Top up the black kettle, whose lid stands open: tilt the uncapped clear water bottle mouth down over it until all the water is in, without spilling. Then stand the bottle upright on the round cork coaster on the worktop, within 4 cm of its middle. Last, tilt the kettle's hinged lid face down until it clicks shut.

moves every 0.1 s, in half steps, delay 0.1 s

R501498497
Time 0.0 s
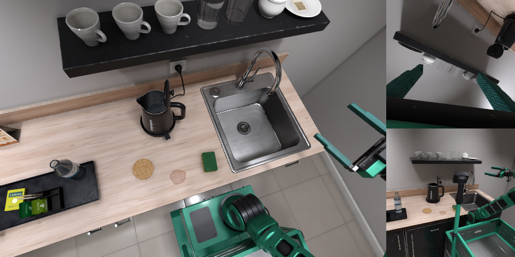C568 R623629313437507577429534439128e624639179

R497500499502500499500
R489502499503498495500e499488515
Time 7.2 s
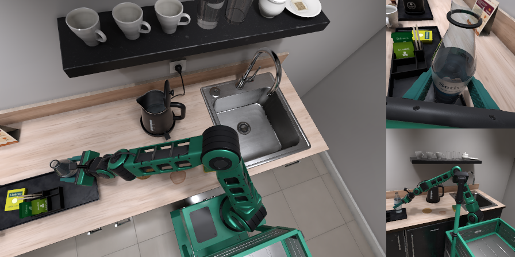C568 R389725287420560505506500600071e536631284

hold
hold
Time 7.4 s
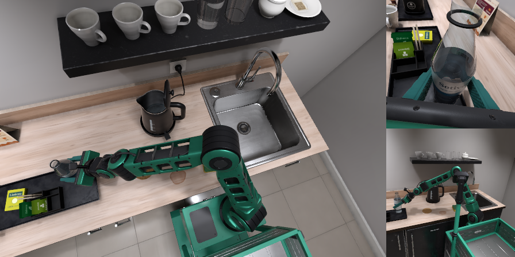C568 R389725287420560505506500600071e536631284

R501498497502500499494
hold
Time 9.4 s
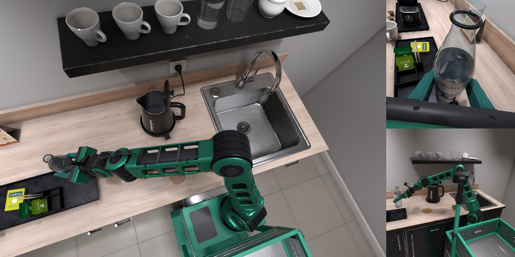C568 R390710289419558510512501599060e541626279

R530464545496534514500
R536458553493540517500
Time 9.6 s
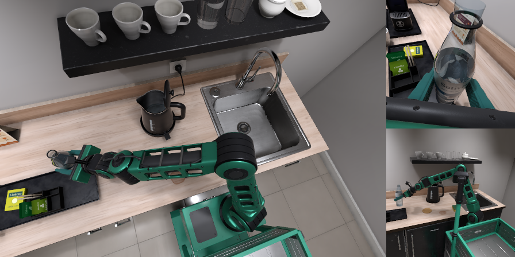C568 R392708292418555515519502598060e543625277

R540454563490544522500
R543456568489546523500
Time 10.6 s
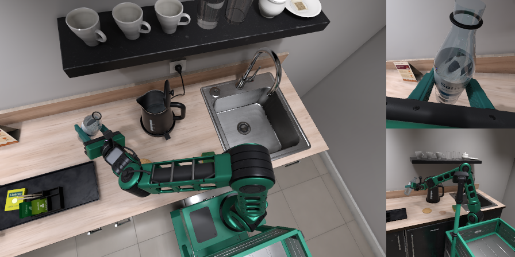C568 R414690326430534563571545554060e551619268

R547482560472532530500
R547486560468532530500
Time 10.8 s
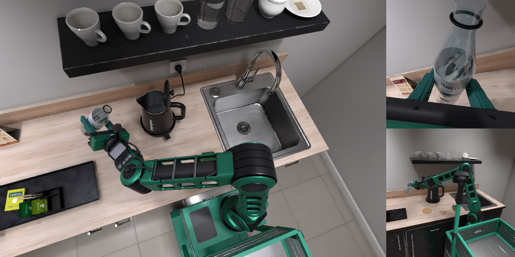C568 R420688335436533569571560537060e552619269

R547488558468528530500
R545490555466526532500
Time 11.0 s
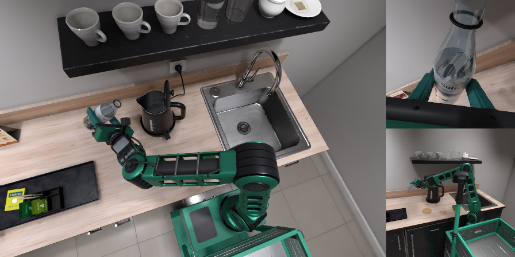C568 R425687341440535572567571521060e554619269

R545492553466524532500
R538494544470520529500
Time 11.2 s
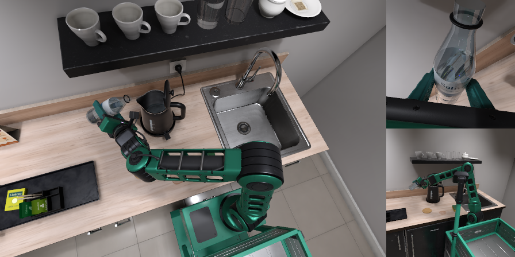C568 R430687348443537573559580506060e556618269

R532496540475516525500
R527496531479512520500
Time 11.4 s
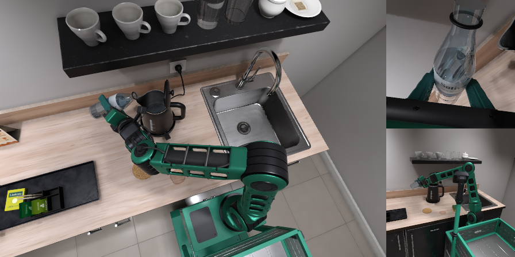C568 R434687352444539573551586493060e559617269

R522496522482508516500
R514496512487506513500
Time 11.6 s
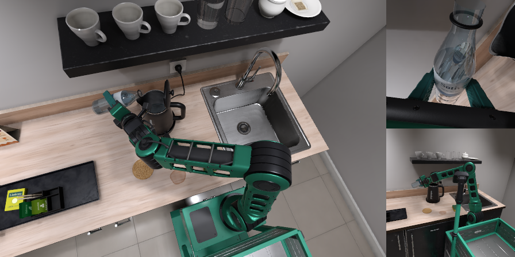C568 R436687356444541572545588485060e561617269

R508498506492504507500
R504496501497502503500
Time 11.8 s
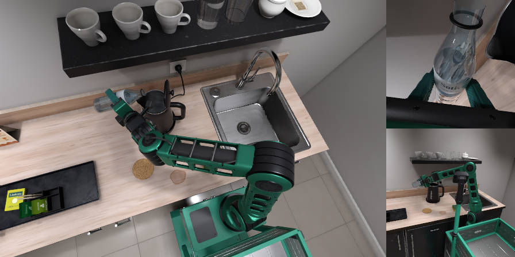C568 R437687357444541572541589480060e563616269

hold
hold
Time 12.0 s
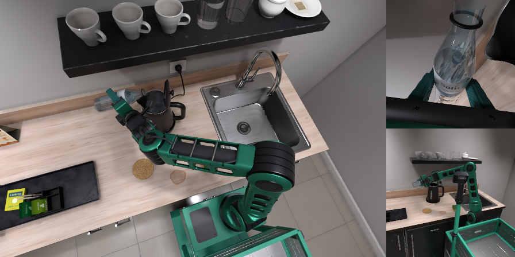C568 R438687358444542571540589479060e563616269

hold
hold
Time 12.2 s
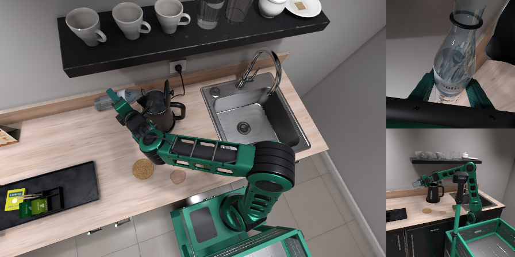C568 R438687358444542571540589480060e563616269

hold
hold
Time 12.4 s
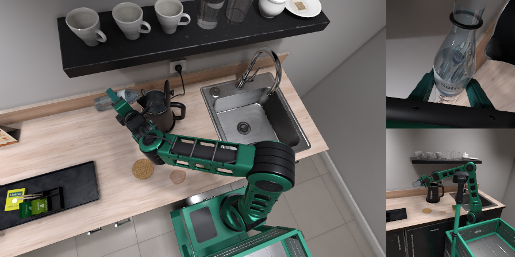C568 R438687358444542571540589480060e563616269

hold
hold
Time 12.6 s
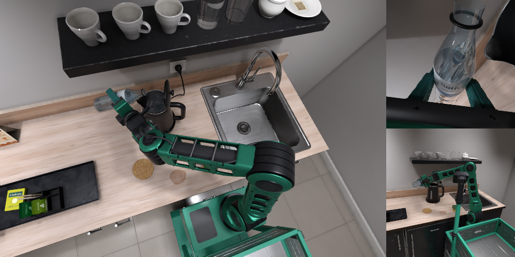C568 R438687358444542571540589480060e563616269

R499494496499500504500
R496490495499500509500
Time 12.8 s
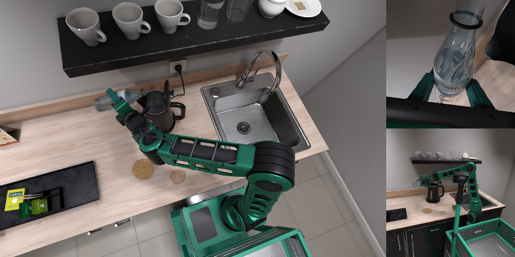C568 R438687358444541571540589480060e563616269

R494486496499500515500
R494482496498500520500
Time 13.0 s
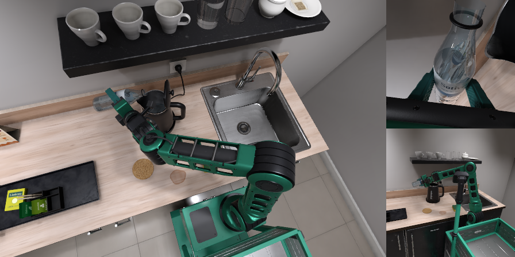C568 R437686357442540571537591479060e563616269

R492482496497498524500
R494482496497498524500
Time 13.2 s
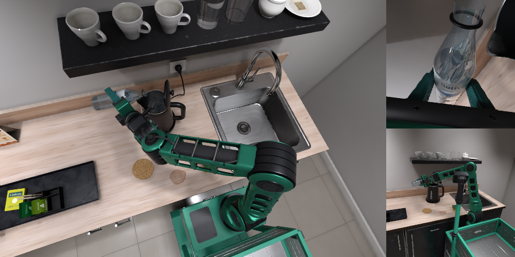C568 R436685357439536571529593478060e564616269

R495482497497500522500
R496482495498500520500
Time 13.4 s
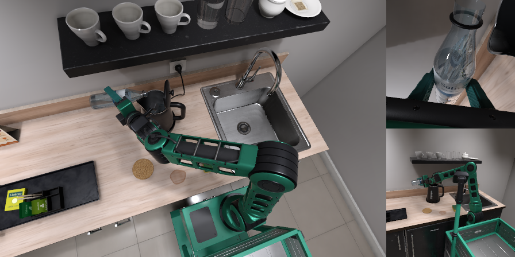C568 R435683357436531570521595478060e565616269

R497484497499500517500
R499486496498500513500
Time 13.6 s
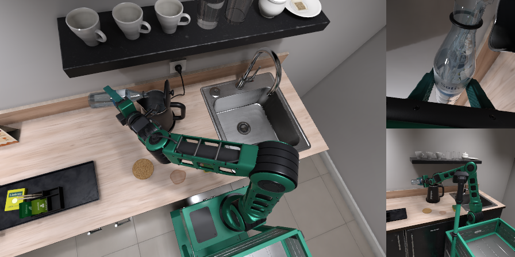C568 R435682357434527570515596477060e565616269

R499490496499500509500
R501490496501500508500
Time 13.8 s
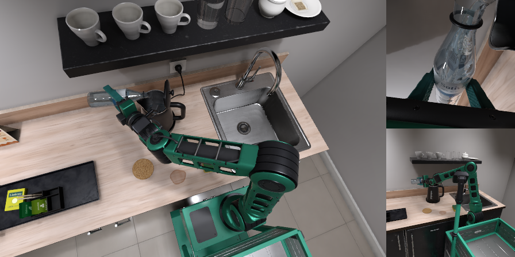C568 R434681357433525570511596476060e565616269

R501492497500500506500
R501492497500500506500
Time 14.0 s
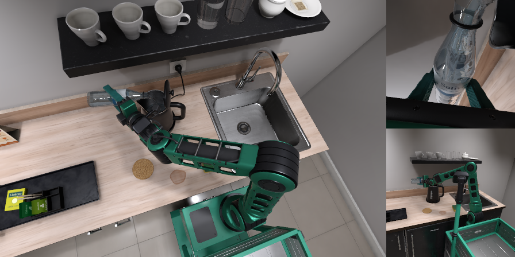C568 R434681357432523570508597476060e565616269

R501492496499500504500
R501492496499500504500
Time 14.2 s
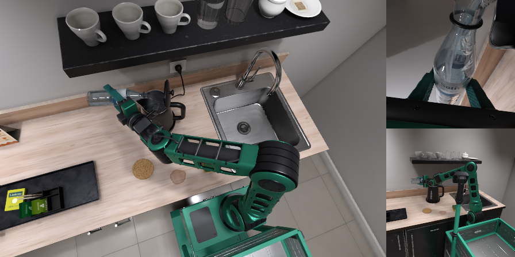C568 R434680357432521570506597476060e565616269

R501492496499500504500
R499494498499500504500
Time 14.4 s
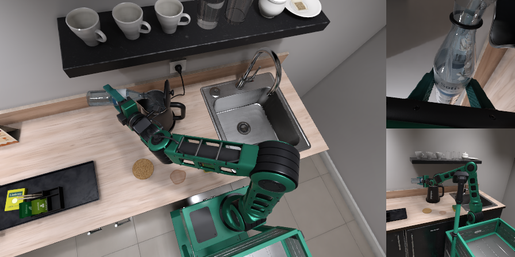C568 R434680357432521570505597476060e565616269

R499492498499500504500
R501492497
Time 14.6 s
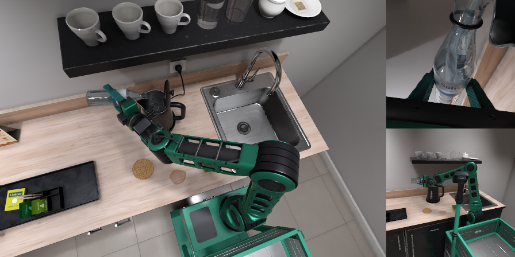C568 R434679357431520570503597476060e565616269

R503494497499500504500
R503494497
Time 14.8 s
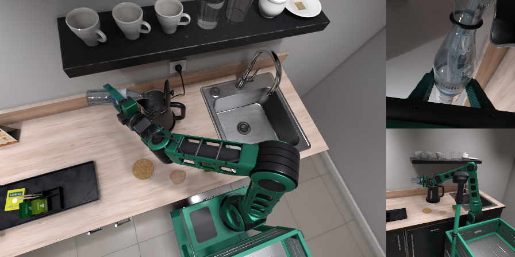C568 R434679357431519570502597475060e565616269

R501494497499500504500
R501492496
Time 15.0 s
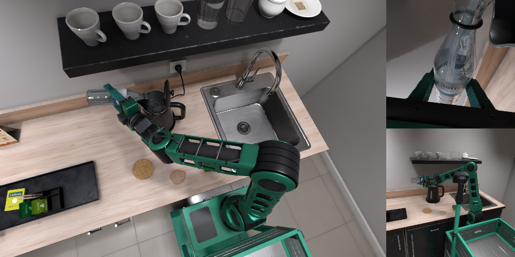C568 R434679357431518570501597475060e566616269

R501494497501500504500
R503494497501500504500
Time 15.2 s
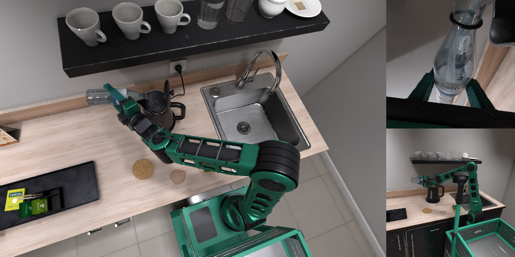C568 R434678357430518570499597475060e566616269

R501496497499500503500
R501492497499500503500
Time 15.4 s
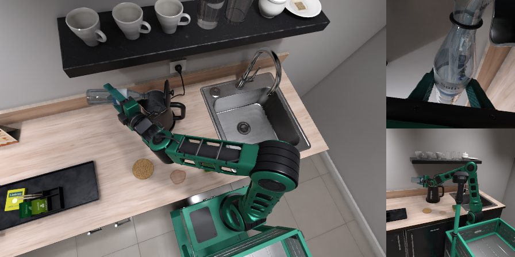C568 R434678357430516570498597475060e566616269

R501492497499500504500
R503494497
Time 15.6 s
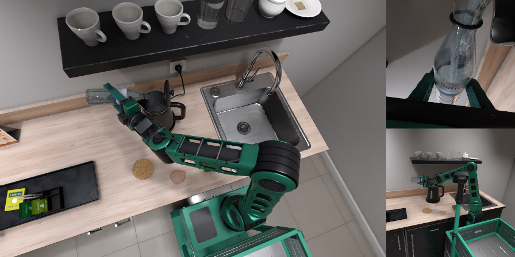C568 R434678357430516570497597475060e566616269

R503494497501500502500
R501494496501500502500
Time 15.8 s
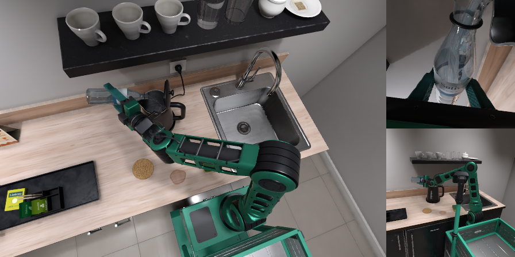C568 R435677357430515569496597475060e566616269

R501494496499500504500
R501494497499500504500
